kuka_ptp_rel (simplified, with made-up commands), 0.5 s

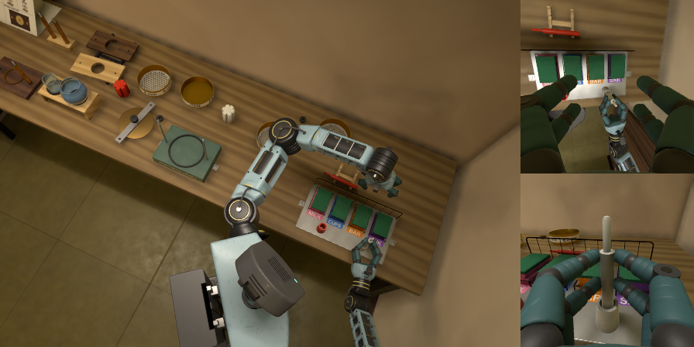R joints 69 22 -116 86 -87 -37 -110, 511 106 880, 49 87 1, 87 -49 0, 11, tips 18 -14 131, 19 14 131, -19 14 131, -19 -13 131. L joints 100 52 -72 99 -93 102 9, 522 241 1122, 29 0 -96, 76 -60 23, 63, tips 19 39 131, 19 -40 131, -19 -40 131, -19 40 131. Torso joints 678. Base. Camera 6 -80 2283, 12 36 -93, 97 -24 4

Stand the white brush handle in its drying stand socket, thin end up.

R: PTP_REL {A1 0.00, A2 0.03, A3 0.01, A4 0.05, A5 0.02, A6 0.00, A7 -0.06}
R: GRIP(31.1)
R: SET_thumb({thumb_x 0.0, thumb_y -14.0, thumb_z 1.3})
R: SET_index({index_x 0.0, index_y 15.2, index_z 2.3})
R: SET_middle({middle_x 0.0, middle_y 16.1, middle_z 2.3})
R: SET_ring({ring_x 0.0, ring_y -16.2, ring_z 2.3})
L: PTP_REL {A1 0.01, A2 0.03, A3 0.01, A4 0.06, A5 0.01, A6 0.01, A7 0.03}
